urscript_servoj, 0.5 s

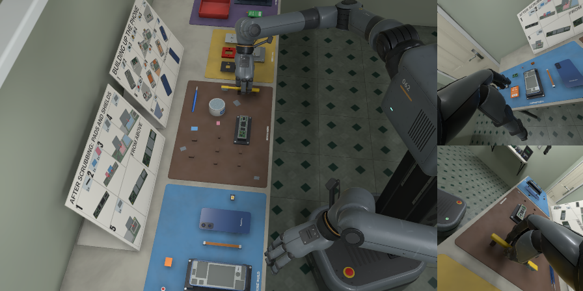R joints -10 69 8 96 104 -78 -74, 431 -478 856, 1 -2 -100, 36 93 -2, 6, tips 16 37 123, 25 59 125, 6 59 124, -13 42 57. L joints 101 92 -96 109 -96 55 -136, 561 239 1066, 0 0 -100, -100 0 0, 96, tips 17 13 122, 29 -106 123, 6 -107 125, -18 -107 121. Torso joints 651. Camera 841 580 2074, -16 -56 -82, -96 28 -1
servoj([-0.1659, 1.2058, 0.1471, 1.6668, 1.8089, -1.3646, -1.2831]) # right
rq_move(239) # right
set_thumb([0.016, 0.037, 0.123]) # right
set_index([0.025, 0.059, 0.125]) # right
set_middle([0.006, 0.059, 0.124]) # right
set_ring([-0.013, 0.042, 0.057]) # right
servoj([1.7652, 1.6018, -1.6744, 1.9098, -1.6793, 0.9520, -2.3784]) # left
rq_move(0) # left
set_thumb([0.017, 0.013, 0.122]) # left
set_index([0.029, -0.106, 0.123]) # left
set_middle([0.006, -0.107, 0.125]) # left
set_ring([-0.018, -0.107, 0.121]) # left
set_torso([0.651])

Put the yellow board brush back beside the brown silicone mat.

servoj([-0.1755, 1.1936, 0.1448, 1.6652, 1.7935, -1.3411, -1.2870]) # right
rq_move(255) # right
set_thumb([0.021, 0.063, 0.111]) # right
set_index([0.024, 0.045, 0.120]) # right
set_middle([0.006, 0.047, 0.118]) # right
servoj([1.7653, 1.6003, -1.6744, 1.9090, -1.6799, 0.9525, -2.3777]) # left
